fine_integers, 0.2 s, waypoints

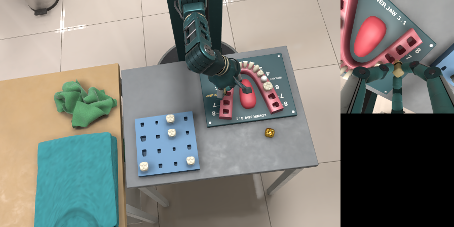R 388 101 100, 1 -1 -100, 26 -97 1, 18, tips 0 -16 152, 15 9 152, -16 9 153. Base. Camera 868 64 1110, -36 -13 -92, -3 99 -12
38800,10136,9968,31068,4102,118,1799,0,-1601,15193,1546,892,15200,-1561,901,15263,0,0,0

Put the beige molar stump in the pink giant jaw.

37668,11736,8961,31004,5200,2,307,0,-326,14601,-251,-6,14198,439,-99,14163,-1,-5,4
